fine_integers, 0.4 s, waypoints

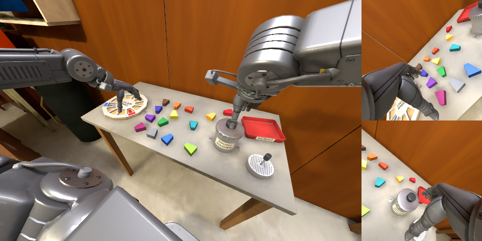R 433 49 241, 0 0 -100, 100 0 0, 81, tips 13 -10 103, 18 89 104, 3 90 105, -11 90 102, -24 88 86. L 360 439 182, 0 -1 -100, -100 0 0, 81, tips 13 10 103, 18 -89 104, 3 -90 105, -11 -90 102, -24 -88 86. Base. Camera 123 46 466, 62 39 -68, 53 -85 0
43316,4947,24098,-22213,-22206,46,8060,1254,-1035,10329,1775,8898,10428,331,8962,10528,-1055,8989,10218,-2366,8784,8576,36001,43859,18158,22187,-22156,146,8060,1261,1034,10330,1775,-8903,10426,332,-8953,10525,-1056,-9012,10209,-2367,-8787,8575,0,0,0

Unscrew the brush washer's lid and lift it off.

43301,4983,24104,-22208,-22202,39,8060,1252,-1034,10329,1776,8898,10428,330,8961,10529,-1056,8989,10218,-2367,8783,8577,38789,39724,16686,20300,-21428,3841,8060,1260,1034,10330,1775,-8903,10426,332,-8953,10525,-1056,-9012,10209,-2368,-8787,8575,-3,0,2
